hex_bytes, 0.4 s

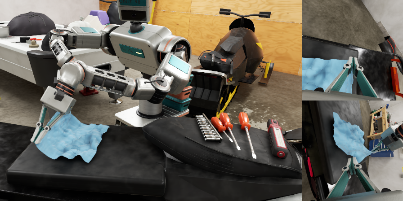R -360 484 1022, 13 57 -81, 2 -82 -57, 1. L -373 483 768, -42 78 -47, -90 -40 15, 1. Camera 1340, 2 39 92, 100 -4 0

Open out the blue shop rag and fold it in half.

A9690E8497AA8772F6FF78CE54C62A7D270A7C2FFF
